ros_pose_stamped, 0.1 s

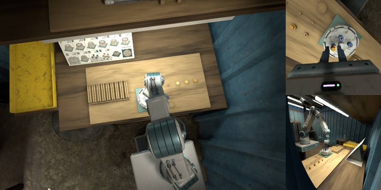R 478 20 117, -3 -2 -100, -60 80 0, 24. Base. Camera 284 122 1128, 18 -5 -98, -23 -97 0
pose: {position: {x: 0.4779, y: 0.0196, z: 0.1174}, orientation: {x: 0.314, y: -0.949, z: 0.006, w: 0.018}}
gripper: {position: 0.0242}
base: {forward: 0.0000, left: 0.0000, turn_left: 0.000}

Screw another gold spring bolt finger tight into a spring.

pose: {position: {x: 0.4789, y: 0.0173, z: 0.1298}, orientation: {x: 0.356, y: -0.934, z: 0.005, w: 0.017}}
base: {forward: 0.0000, left: 0.0000, turn_left: 0.001}
